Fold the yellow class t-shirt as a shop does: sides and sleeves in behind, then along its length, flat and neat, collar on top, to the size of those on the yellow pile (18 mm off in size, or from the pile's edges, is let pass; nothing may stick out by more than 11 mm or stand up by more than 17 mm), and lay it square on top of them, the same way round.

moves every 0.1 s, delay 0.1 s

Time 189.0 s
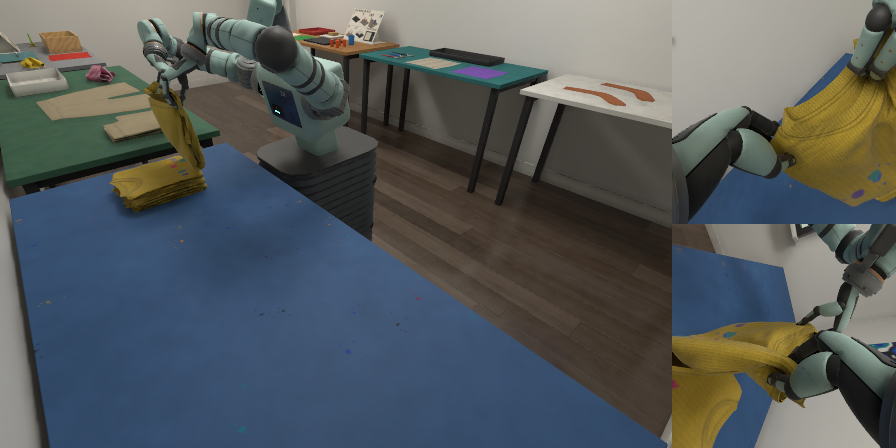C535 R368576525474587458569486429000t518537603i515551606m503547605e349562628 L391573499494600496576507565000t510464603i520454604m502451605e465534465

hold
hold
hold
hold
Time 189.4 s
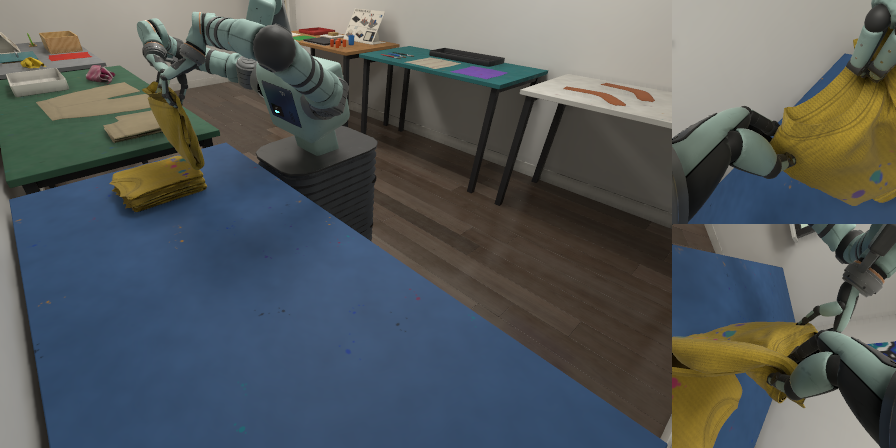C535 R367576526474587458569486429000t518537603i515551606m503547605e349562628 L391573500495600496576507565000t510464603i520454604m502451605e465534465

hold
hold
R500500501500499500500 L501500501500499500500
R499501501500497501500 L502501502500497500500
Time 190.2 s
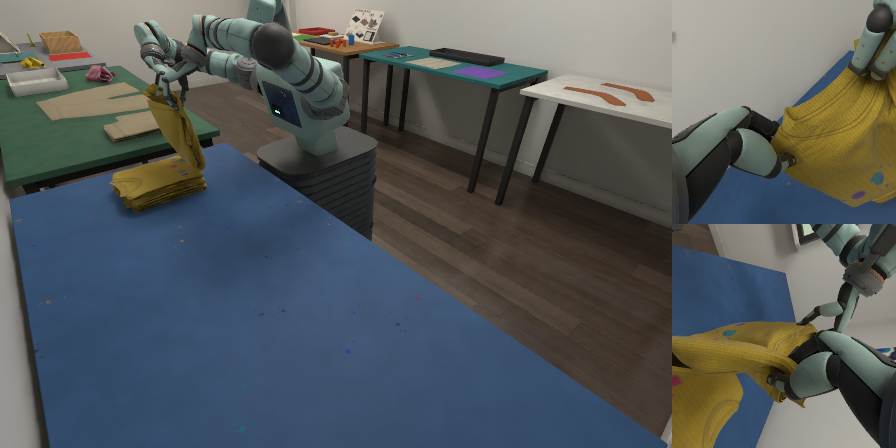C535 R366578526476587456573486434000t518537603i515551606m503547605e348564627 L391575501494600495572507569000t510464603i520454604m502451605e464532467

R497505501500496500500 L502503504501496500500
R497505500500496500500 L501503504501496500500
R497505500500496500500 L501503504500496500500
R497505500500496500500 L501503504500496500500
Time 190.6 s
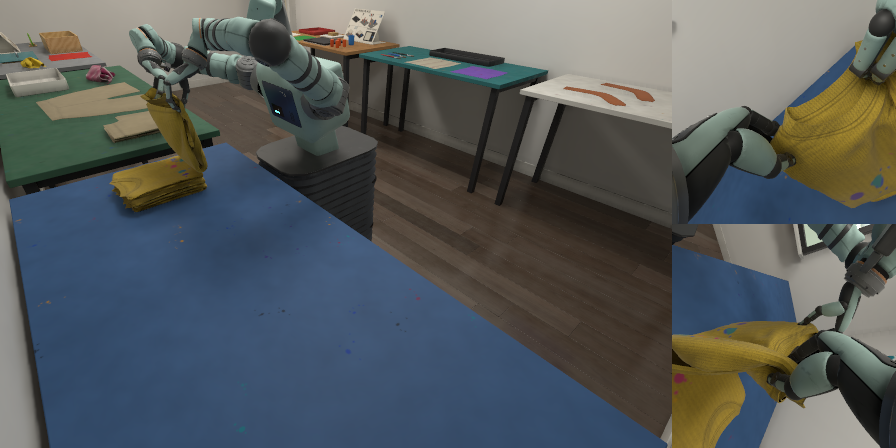C535 R364580526479587455577486438000t518537603i515551606m503547605e348566627 L391577503495600496568507573000t510464603i520454604m502451605e462531468

R498504500500496501500 L501503503500496500500
R498504500500496501500 L501503503500496500500
R498504500500497500500 L501503504500496500500
R498504500500497500500 L501502503500497500500
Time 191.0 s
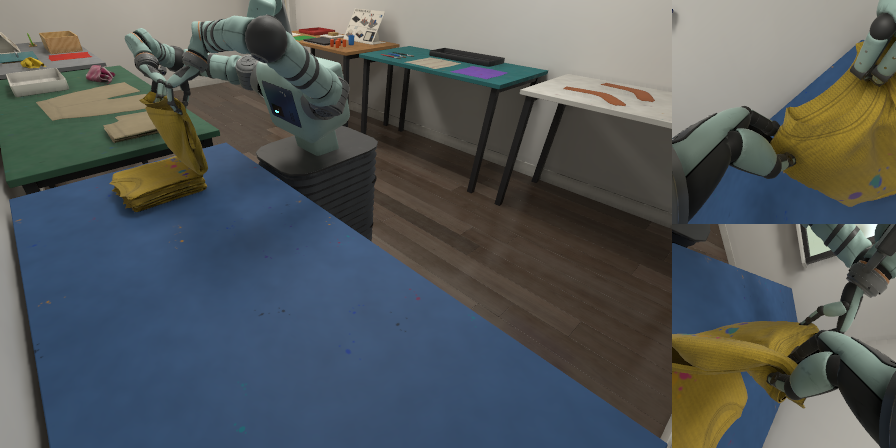C535 R362583526482587454581486443000t518537603i515551606m503547605e347570627 L390579505495600495563507578000t510463603i520454604m502451605e460530472

R499503501500497500500 L502501502500498500500
R499501500 L502501502500498500500
R500500500500499500500
hold
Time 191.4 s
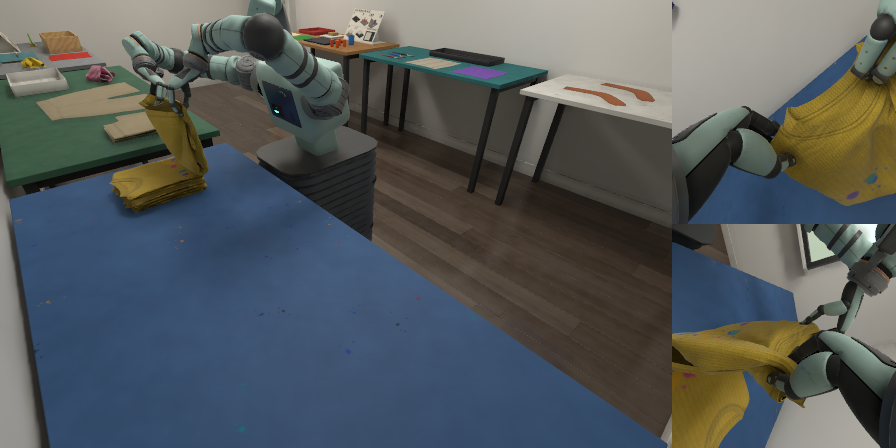C535 R361585526484587453583486446000t518537603i515552606m503546605e347571626 L390580505496600495560506579000t510463603i520454604m502451605e459529473

R502498500
hold
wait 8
R499500500501501500500 L499500499
R497501499 L497502498500501501500
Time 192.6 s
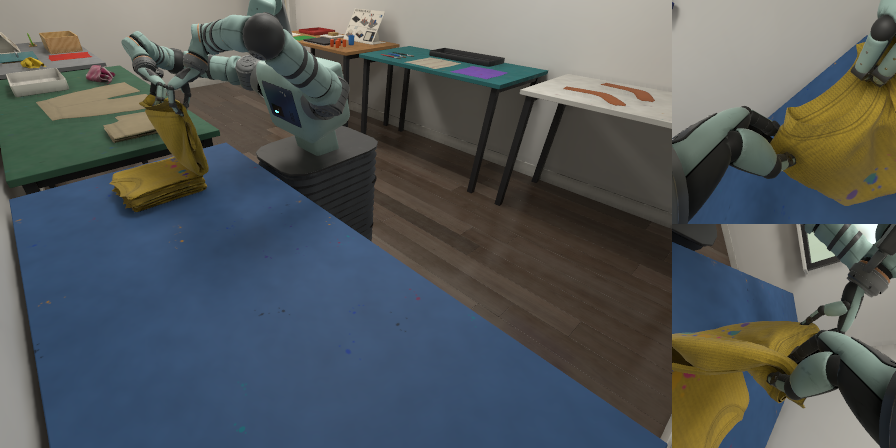C535 R361585526484587453583486445000t518537603i515552606m503546605e347571626 L390580505496600495561506579000t510463603i520454604m502451605e458529473

R496501498500501500500 L495503497
R495502498500502500500 L494503496500502500500
R494502497500503500500 L493503495
R494503497501503500500 L493504494500502500500
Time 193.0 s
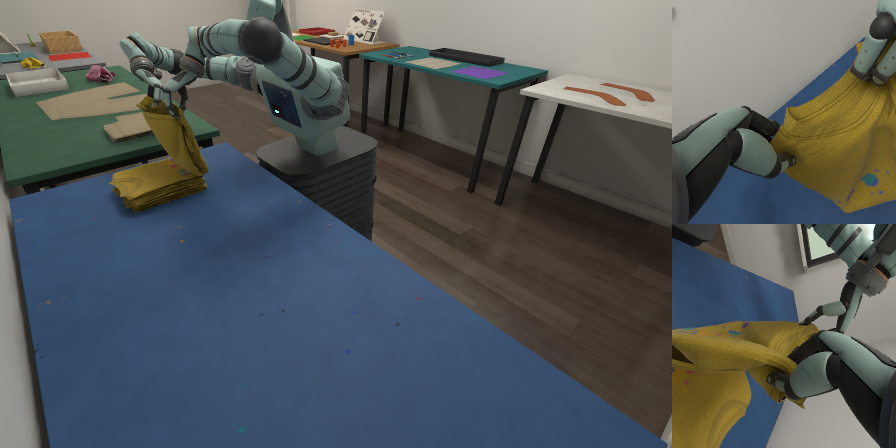C535 R359586525483587454581486443000t518537603i515552606m503546605e347572626 L387582504496600495562507578000t510463603i520454604m502451605e457532472

R495504497501502500500 L493505494500503500500
R495504496500503500500 L493506494500503501500
R494504495500503500500 L492506492500503501500
R494505495501503500500 L492507492500503500500
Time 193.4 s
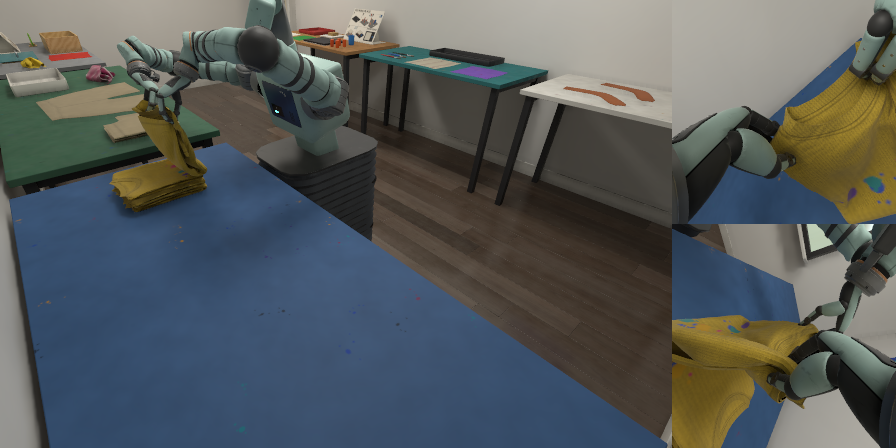C535 R356589523481588455579486440000t518537603i515552606m503546605e346573624 L383585501495600495565507575000t510463603i520454604m502451605e455537469

R495505495501503500500 L493507492500504500500
R495505495500504500500 L493507492500504501500
R496505495500504500500 L494507492500503501500
R497505495500503500500 L495507492500503501500
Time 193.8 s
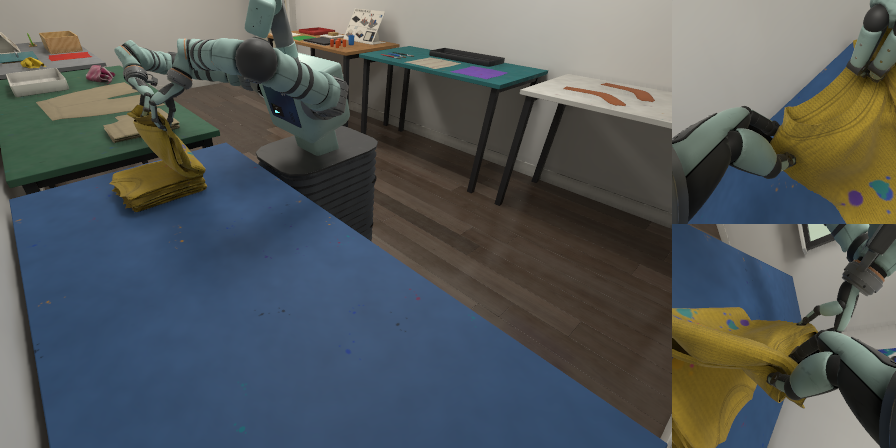C535 R353591521480588457576486436000t518537603i515552606m503546605e346574623 L379589498495600496569506572000t510463603i520454604m502451605e454541467

R497504496500503500500t499524486 L495507492500503500500
R498504496500503500500 L496506493500502500500
R499503496500502500500 L497504494500502501500e498514494
R499502497500502500500 L497503495500502501500
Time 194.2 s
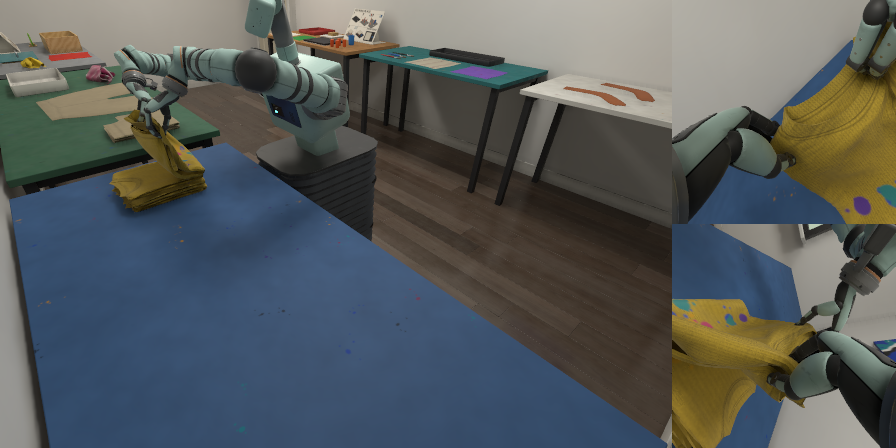C535 R351595519478588458573486433000t518537603i515552606m503547605e346575622 L376593494495600496572507569000t510463603i520454604m502451605e454547464

R500501498
L501500500
hold
hold
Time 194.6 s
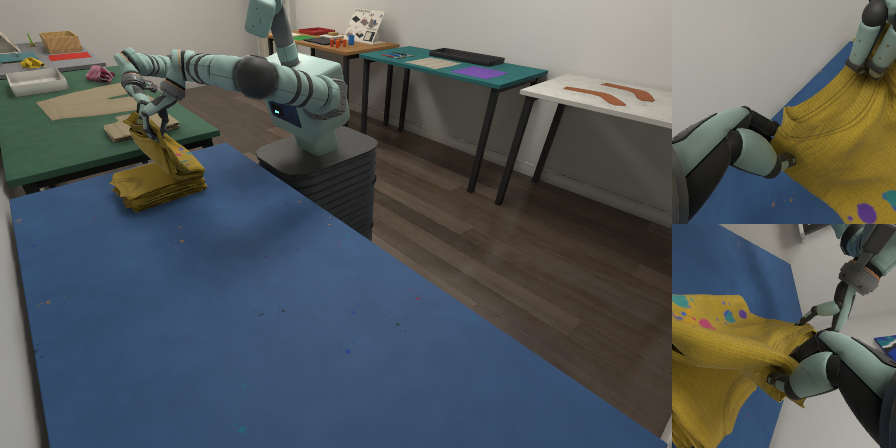C535 R350595518478588459572486432000t518537603i515552606m503547605e346575621 L375594493494600496573507568000t510463603i520454604m502451605e453548464

L502498500
hold
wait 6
R499501498501500499500 L499501498
R497503496 L497503496
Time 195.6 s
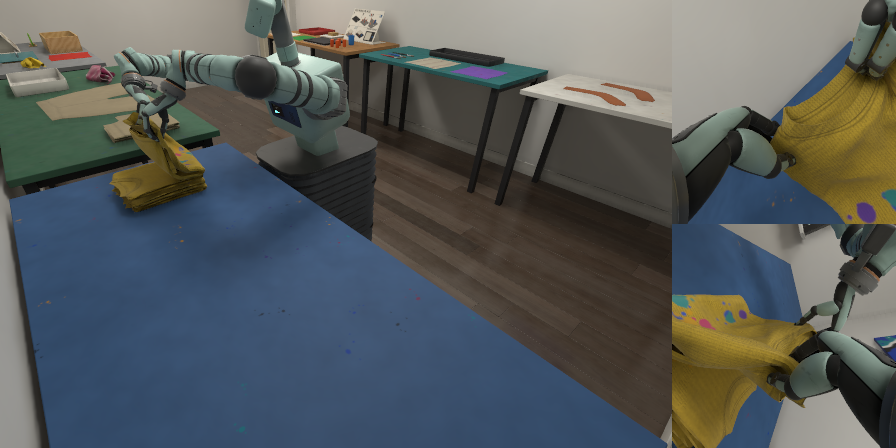C535 R350596518478589459572486432000t518537603i515552606m503547605e346576621 L375594493494600496573507568000t510463603i520454604m502451605e453549464

R495505495501500499500 L496505495500500499500
R494506494501500499500 L495507494
R494506493501500499500 L494508493501500500500
R494507493501500499500 L494508492501500500500
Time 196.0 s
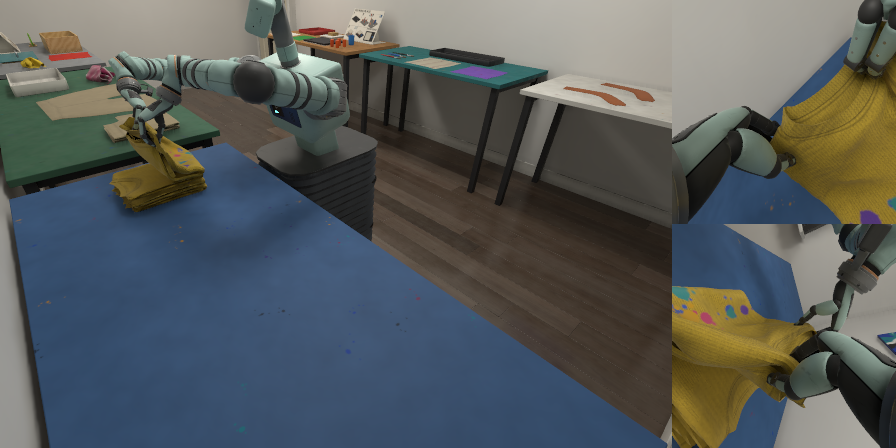C535 R347599515480590461572486432000t518537603i515551606m503547605e345578617 L372598490496600497573506568000t510463603i520454604m502451605e452552463

R494507493502500498500 L494509492501500499500
R493508493502501498500 L493509493
R493509493501501498500 L493510493
R494510493502500499500 L494510493501500500500
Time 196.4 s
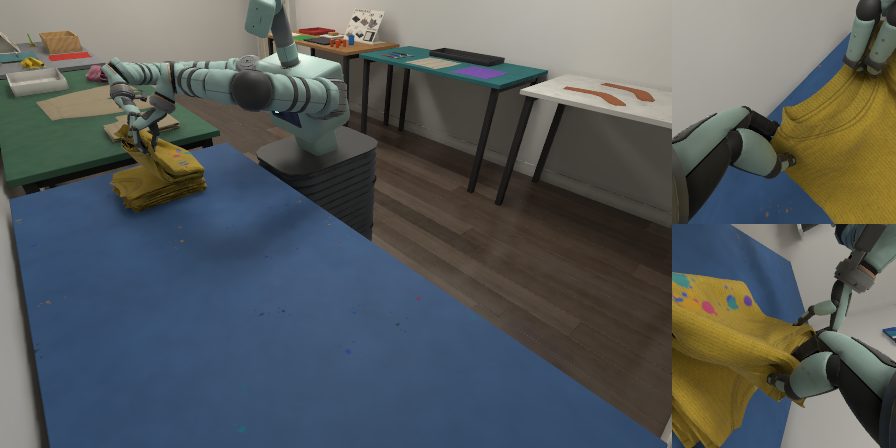C535 R343604512483591463571485431000t518537603i515551606m503547605e345580613 L368603487497600498573504568000t510463603i520454604m502451605e450556463

R494510493502500499500 L495510493501500499500
R495509494502500498500e501503488 L495511493
R495509495502500498500 L495510494
R496508495501501498500 L496510495501501500500
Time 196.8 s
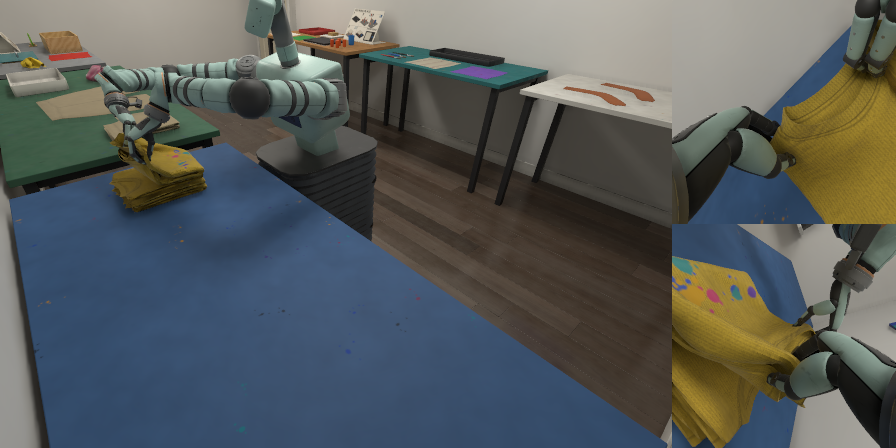C535 R340609509486593466571485431000t518537603i515551606m503546605e346582608 L365608484498600499573502568000t510463603i520454604m502451605e449560463

R497509495501501498500 L497510495
R497508495502501499500 L498509496500500499500
R497507496 L498507496500500499500
R498505497501500499500 L498506497
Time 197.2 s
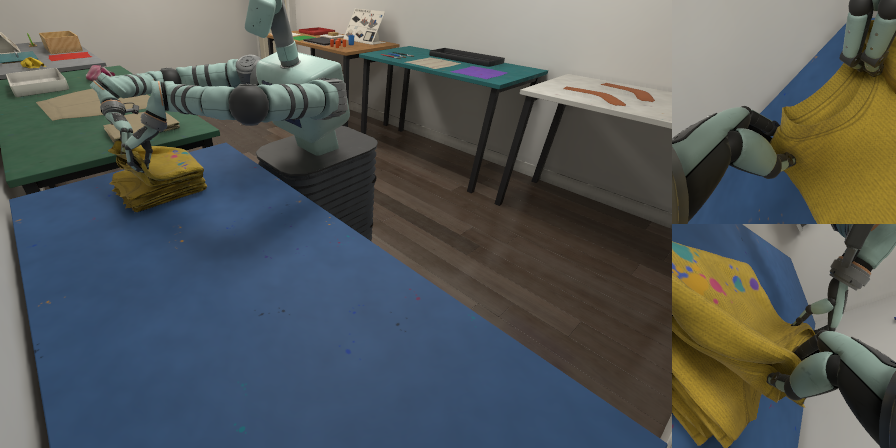C535 R339613507488594468569485430000t518537603i515551606m503546605e346584606 L363612482499600500573501568000t510464603i520454604m502451605e448563463

R499504498 L499506498501500500500
R499503499501500499500 L499505498
R500502500
hold
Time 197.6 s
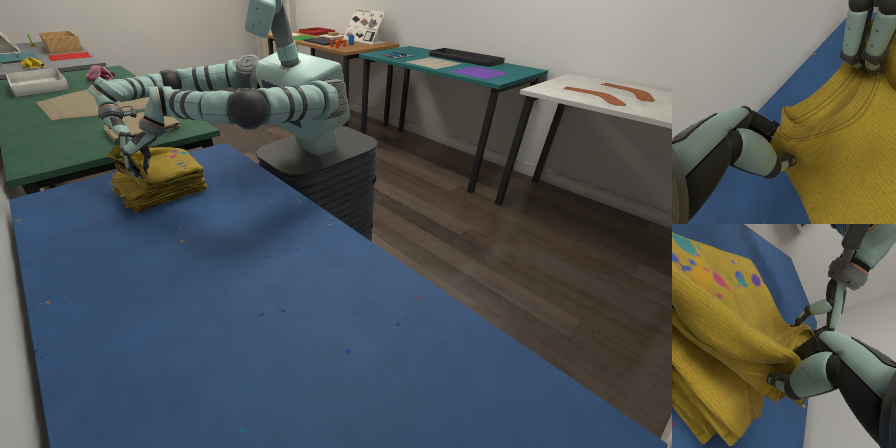C535 R338615507490595469569485430000t518537603i515551606m503546605e346585603 L362615481500600501574500568000t510464603i520454604m502451605e447565463

L502498500
R501498500
R501498500
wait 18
R500500499 L500501499500501500500
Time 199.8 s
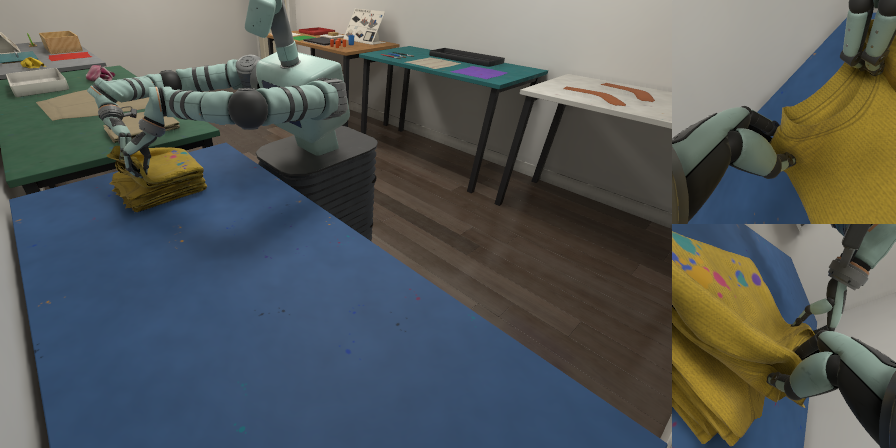C535 R338615506490595469569485430000t518537603i515551606m503546605e346585603 L362615481500600501574500568000t510464603i520454604m502451605e447565463

R499503498500501499500 L499503498
R499505497 L498505497
R498506497501501500500 L498506496
R498507497501501500500 L498507496500501500500
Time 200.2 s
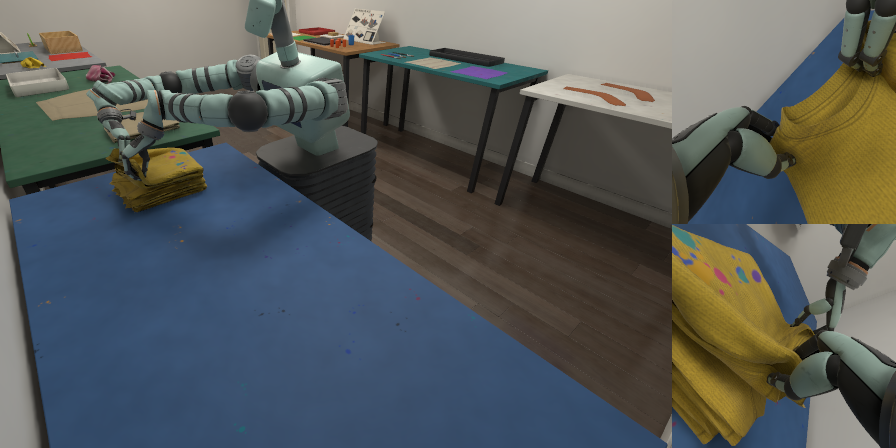C535 R336618505490595470568485429000t518537603i515551606m503547605e347586602 L361618480500600501574500567000t510464603i520454604m502451605e447567463

R499507497501501499500 L498508497
R499508497 L498508497
R498508498501501499500 L498508497
R499508498501501499500 L498508497500501500500
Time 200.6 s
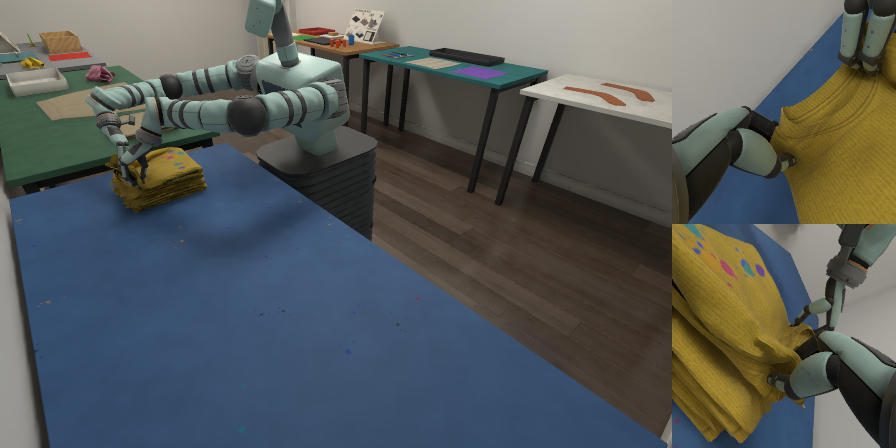C535 R335622504492596472567484428000t518537603i515551606m503547605e347588599 L359622478500600501575500566000t510464603i520454604m502451605e446570463

R499508498501500499500 L499507498
R500507498501500499500 L500507498
R500507499501501499500 L500507498
R500507499 L500506499
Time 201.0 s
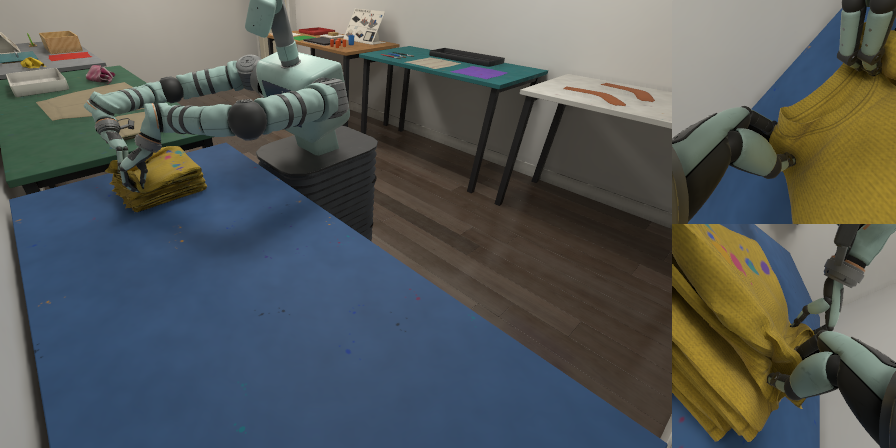C535 R335625503494596473566484427000t518537603i515551605m503546605e348590597 L358625477500600500575500566000t510464603i520454604m502451605e445572463

R500507498501500500500 L500506499
R499507498
R499507498
L500506499500501500500
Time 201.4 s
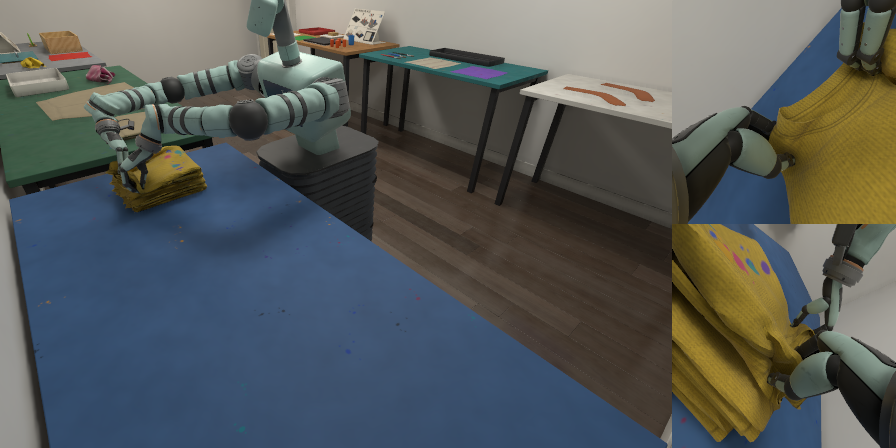C535 R335625503494596473566484427000t518537603i515551605m503546605e348590596 L358626477500600500575500566000t510463603i520454604m502451605e445573464

hold
hold
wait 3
R500502499 L500501499
R501498499501500500500t499524487i502478491 L501498499m502511495
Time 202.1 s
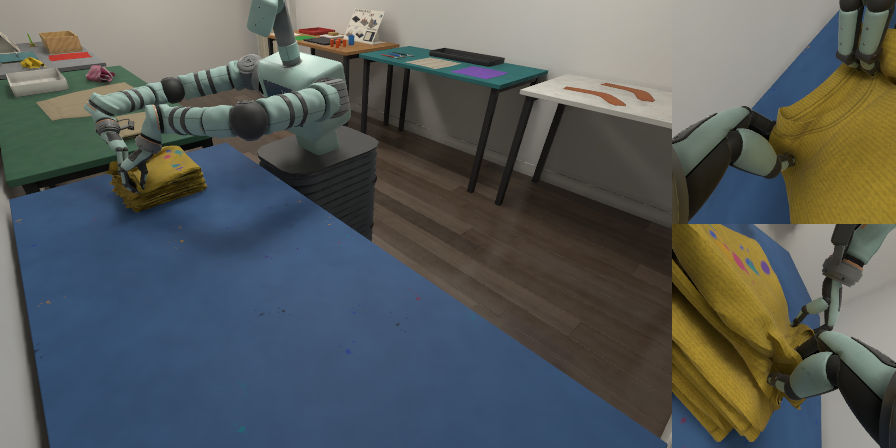C535 R335625503494596473566484427000t518537603i515551605m503546605e348590596 L358625477500600500576500565000t510464603i520454604m502451605e445573464

R500498500502500501500t498517492i502483494m501494497 L500497499t505483492i497512495m502508496
R500498501504501502500t496503498i502492498m501500499 L500497499t503496499i498503499m501503499
R500497502505501502500t495491501i502500499m501506500 L500497499t503509502i498494501m500497500
R500498503504501502500t493492502i501498500m500504501 L500498498t503508502i498496501m500499500
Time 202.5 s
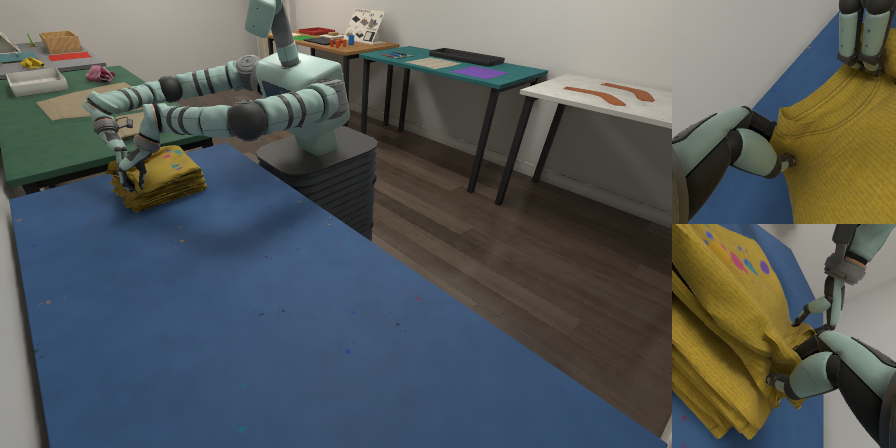C535 R334624503493597478566488426003t518534603i517552606m503548605e348588595 L358625477500600500576500565002t510466603i519452605m503450606e445572463

R500498503504501502500t493487501i502504500m500509501 L499498499t503514501i498491500m500494499
R500498503505500502500t495491501i501501500m500504501 L499498500t502508501i499496500m500498499
R500498503505500502500t498490500i501506499m500506500 L499498499t502513500i500492500m500494500
R500498502504501502500t500499500i501502499m500501500 L499498499t501508500i501498500m500498500
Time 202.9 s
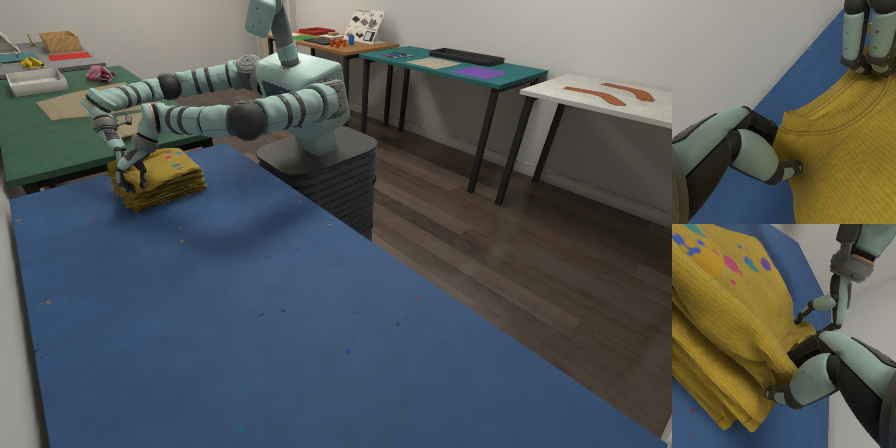C535 R334624504490598485566495425020t511522605i518555606m503555606e348585594 L357624476500600500576500565018t513476604i517445605m504446605e445572464

R499498502504501502500t501496500i501507499m500506500 L499498499t501512499i501494500m500494500
R499498502504500502500t502500500i500503500m500502500 L499498499t500508500i500498500m500497500
R500498503503500501500t501495500i500507500m500506500 L499498499t500510499i500494500m500494500
R500498503t501498500i499503500m500502500 L499498499t499507500
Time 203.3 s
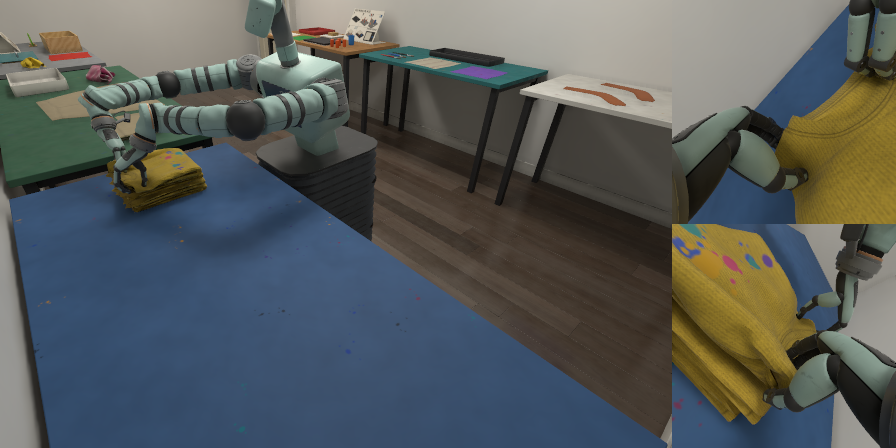C535 R333624505488599490565501424027t513520605i518562605m503559606e348584593 L356624475500600500576500565034t514487604i518440605m503441605e444572464

R500498503t500494500i499507500m500506500 L499498498t499507500i500494500m500494500
R500498503t500498500i499503500m500502500 L499498498t499506500i500495500m500495500
R500498503t500493500i500507500m500506500 L499498499i500495500m500495500
R500498502i500506500 L500498499t500498500i500497500
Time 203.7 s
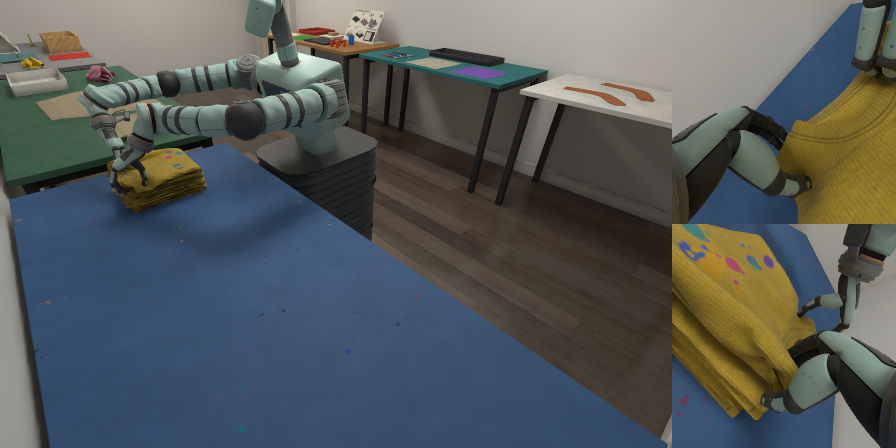C535 R332623507488599491565501424037t512515605i518567605m503564606e348583594 L355624474500600500576500565047t513494604i518434605m503435605e444573465

Ri500502500 Lt500496501m500498500
Ri500498501 L501499500t500495501
L501499500
R501499501i500498500
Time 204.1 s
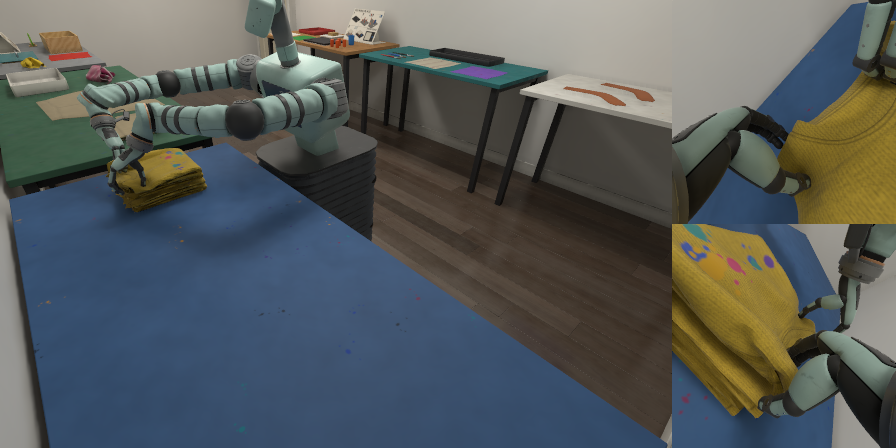C535 R332623507488599491565501424044t513511605i518569606m503567606e348583594 L354624474500600500576500565045t513490605i518433605m503433605e444573465

hold
Ri500499500
Ri500499500
hold
hold
Ri500499500
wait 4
Lt499499499
hold
hold
hold
Ri501498500
Ri501498500 Lt500500501
Ri501499499
Ri500499499
Lt501500500
hold
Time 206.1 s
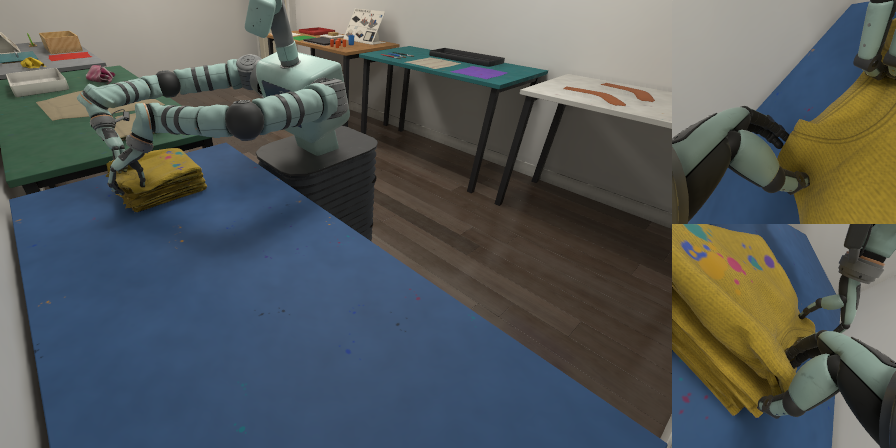C535 R332623507488599491565501424043t513511605i518567606m503567606e348583594 L354624474500600500576500565044t513489604i518433605m503433605e444573465

hold
Ri500500501
hold
Ri499500501
Ri499500500
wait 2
Ri500501500
hold
R500498502 L500498500
R500497503 L499497499
R499497503 L499497498
R499497503e500497499 L499498498
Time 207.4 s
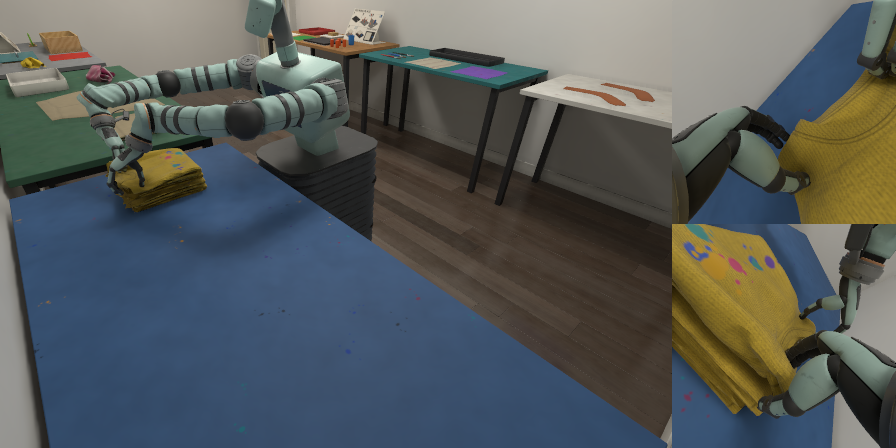C535 R331623507488599491565501424044t513511605i517568605m503567606e348583595 L354623474500600500576500565044t513489604i518433605m503433605e443573465

R498498504 L498498498
R498498505i501499500 L498498498
R498498505 L498498497
R497498506 L497499497t499500500
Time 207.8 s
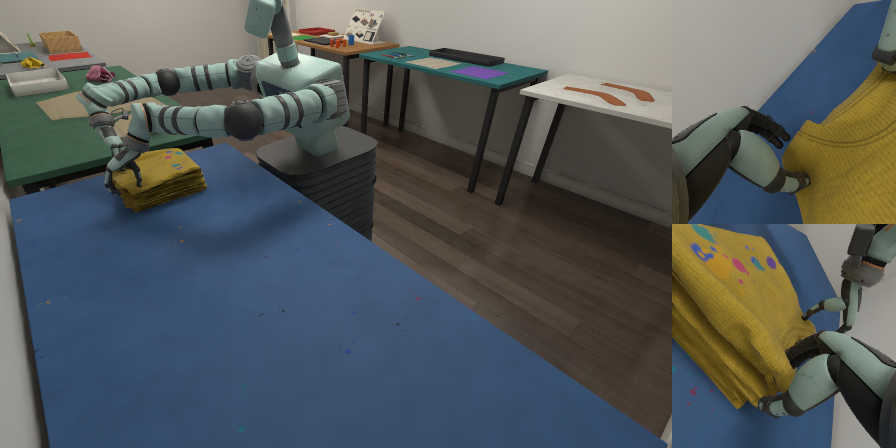C535 R330623509488599491565501424044t513511605i518568605m503567606e347582596 L352623472500600500576500565044t513489604i518433605m503433605e442573466

R497499506 L497499496
R497499506i500498500 L497498496
R496499507 L496498496
R496499507 L496499496t500499500
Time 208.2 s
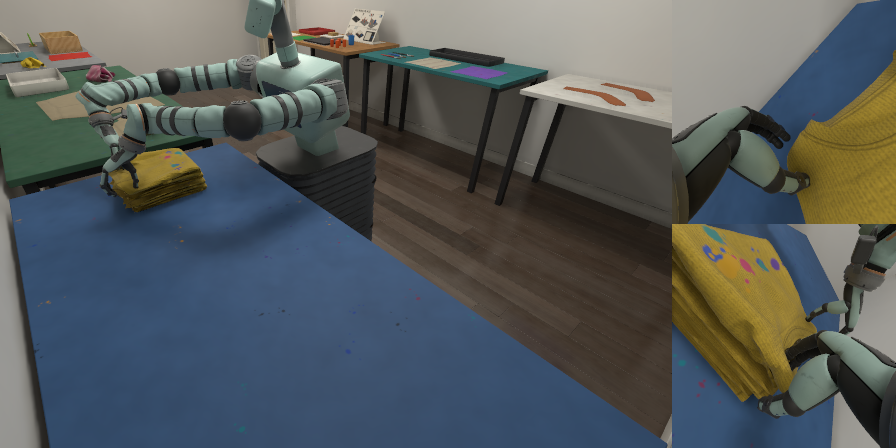C535 R328623511488599490565501424044t513511605i518568605m503567606e347582598 L350623471500600501576500565044t512489604i518433605m503433605e441574467

R496499507 L496499495
R496498507i499499499 L496498495
R497498507 L497498496
R497499506 L497498496
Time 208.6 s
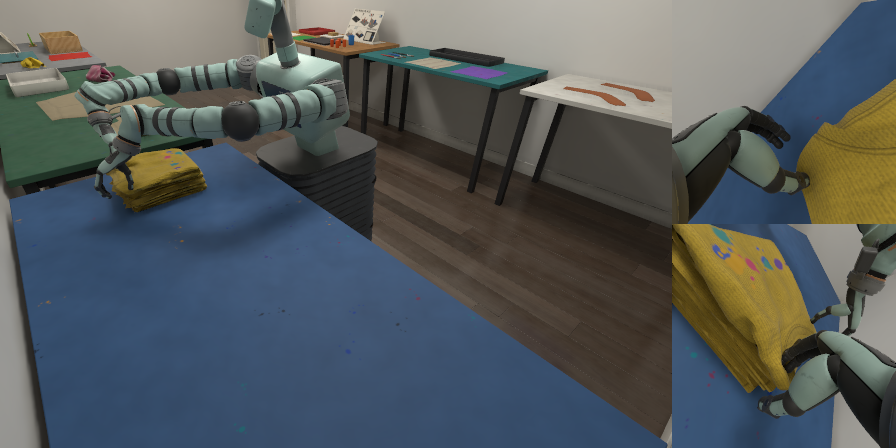C535 R325623515488599490565501424043t513511605i518567605m503567606e346583600 L348623468500600500576500565044t512489604i518433605m503433605e440574468

R497499506 L497499496
R497498506i500501501 L497499496
R497498505 L498498497
R498498505 L498497498
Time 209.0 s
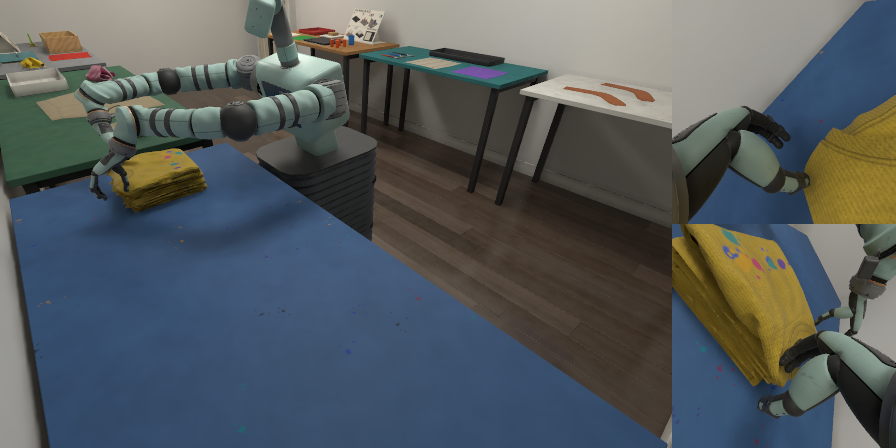C535 R323623517488599491565501424044t513511605i517568605m503567606e346583601 L346623467500600500576500565044t513489604i518433605m503433605e438575470

R499496505 L498496497
R499493504 L499494497
R499490504 L500491497
R499488505 L500488497
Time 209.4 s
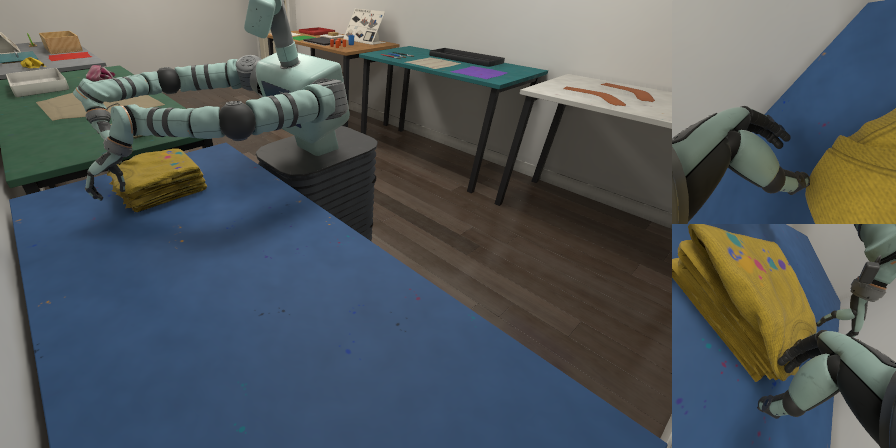C535 R322622519488599490565501424044t513511605i517568606m503567606e346582602 L344622465500600500576500565044t513489604i518433605m503433605e437575471

R500486505 L500486497
R501485504 L500485497
R501485504 L500485497
R501486503 L500486497
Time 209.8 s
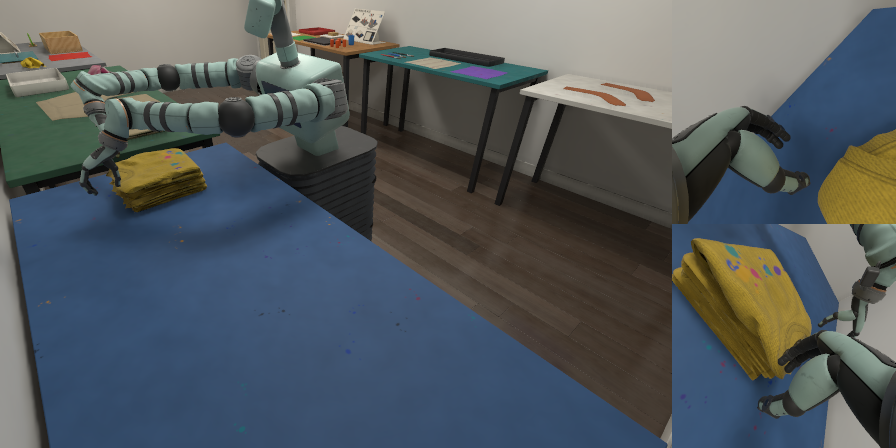C535 R321616521488599490565501424044t513511605i517568606m503567606e346579604 L343616464500600500576500565044t513489604i518433605m503433605e437572472

R501491502 L501491499
hold
hold
R502497500
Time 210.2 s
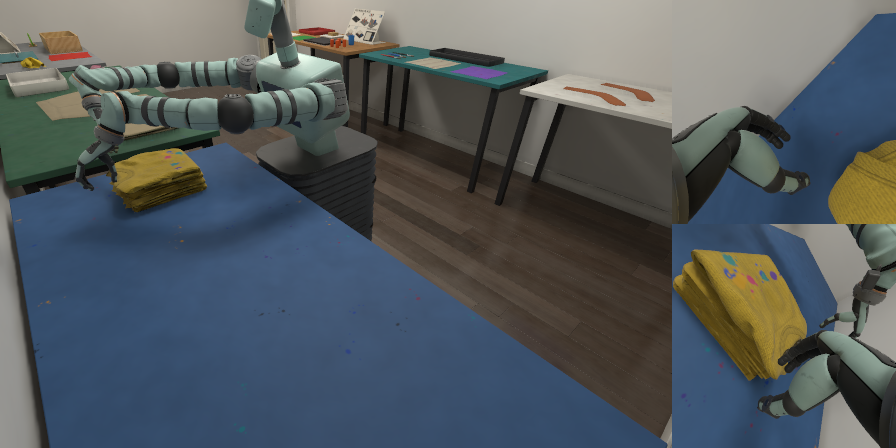C535 R321613522488599491565501424044t513511605i517568606m503567606e346578604 L343614463500600500576500565044t513489604i518433605m503433605e436571472

R503496502500503500500 L506496501
R505495503500507499500 L511493502
R506494504500508499500 L514492503
R506493505499509499500t500501500i500499500 L515492504e509493492
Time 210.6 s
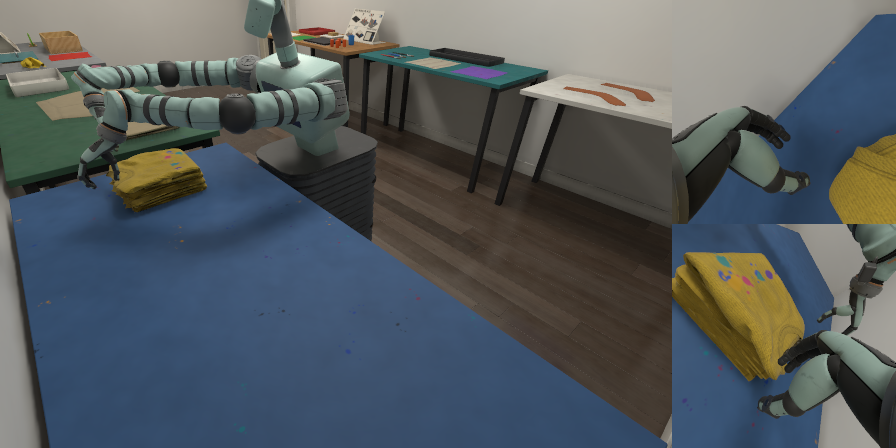C535 R322612523488599492559500419044t513511605i517568606m503567606e345577608 L346612464500600500576500565044t513489604i518433605m503433605e439570469

R507493506499510498500 L516492504
R507493506500511498500m500499500e500493512 L517492504t500499500i500501500
R507493506500512498500 L518491504500501500500m500501500
R508491506500513498500 L519490505m500501500
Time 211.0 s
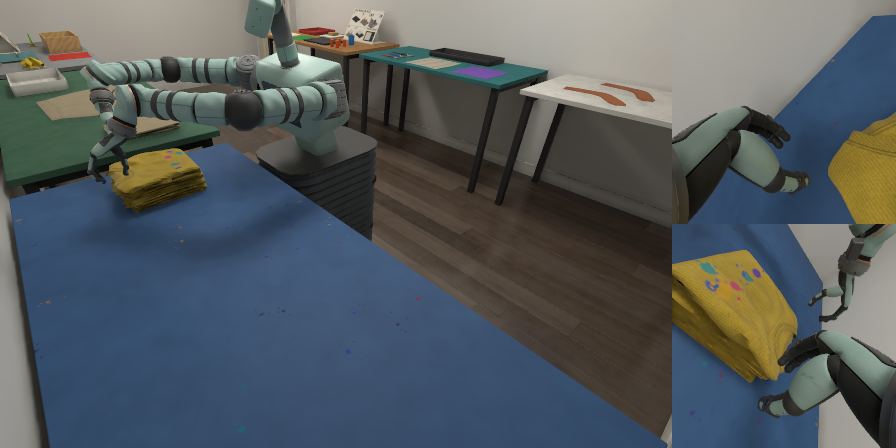C535 R325610525489599493544498410042t513511605i517567606m503567606e345574615 L353609466499600500576500565043t513488604i518433605m503433605e445566464

R509491507500513498500 L519490506
R509491508499514498500t500501500 L520490506
R510492508499514498500 L520491507
R510493508500515498500 L521492508
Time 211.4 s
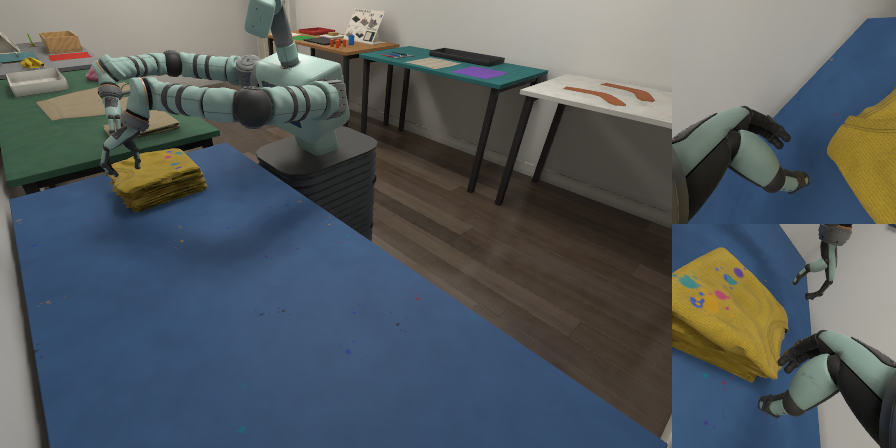C535 R328607528491599494524496403042t513512605i517567606m503566606e346570623 L361605468499600500576501564042t513488604i518433605m503433605e452563460

R511493508500516497500i501499500 L521493508500501499500t500499500i500501500m500501500
R511493508499516497500m500499500 L521493509
R511493508499516498500t500501500i500499500 L521494509
R511493508500516498500 L520495510
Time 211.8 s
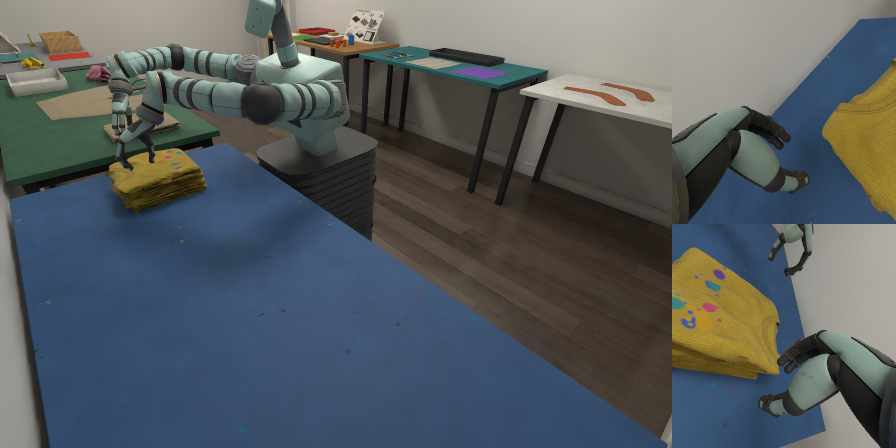C535 R332605531493600495502495400041t513512605i518566606m503566606e348567628 L369603471500600500577501564041t513488604i518434605m503434605e456561457

R512495509501516498500 L520496511
R512495509500516498500 L520496511
R512495509500516498500 L520496511
R512495508501516498500 L520497511501501500500
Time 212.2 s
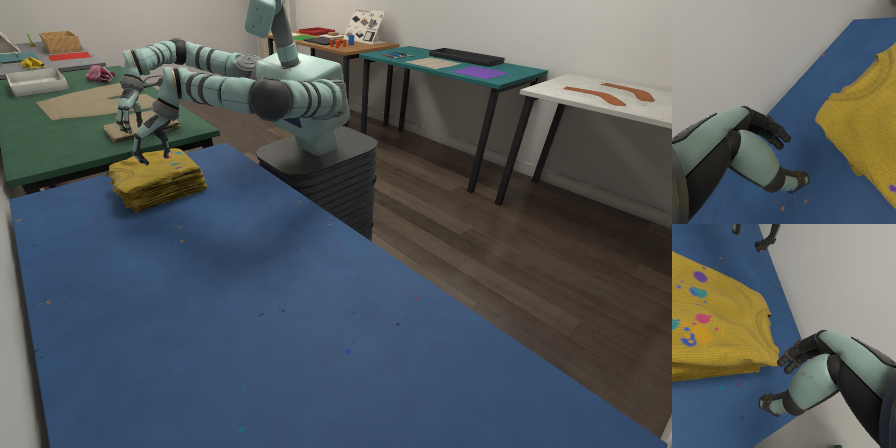C535 R337603535495600496477495403040t513513605i517566606m503565606e350563633 L378602476500600500577500564041t513487604i518434605m503434605e462558455

R513495508501516499500 L519497511
R513495508500516499500 L519497511
R512496508500515498500 L518497511
R512496508501514498500 L517497511
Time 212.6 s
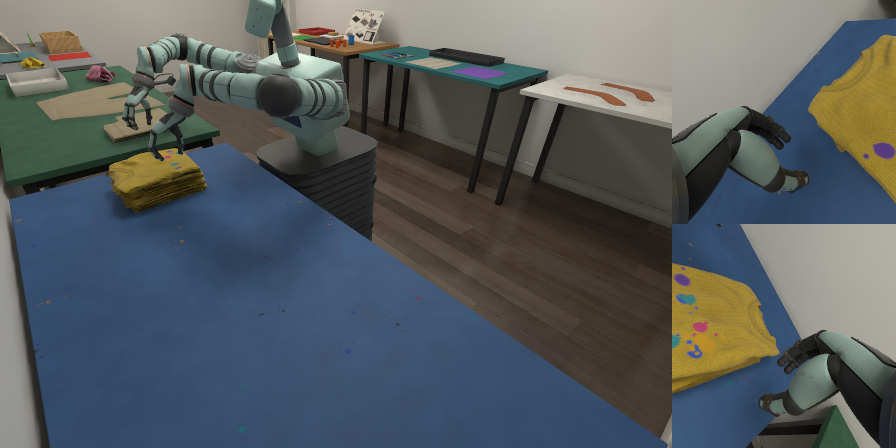C535 R343601539497600498452497413040t513513605i517566606m503565606e351559635 L387601482499600500578500563041t513487604i518434605m503434605e468555454

R511497508501514499500 L516497510
R511497507501513499500 L515497510
R511497506500512499500 L515498510
R510497506500512499500e501492496 L514498509500501499500
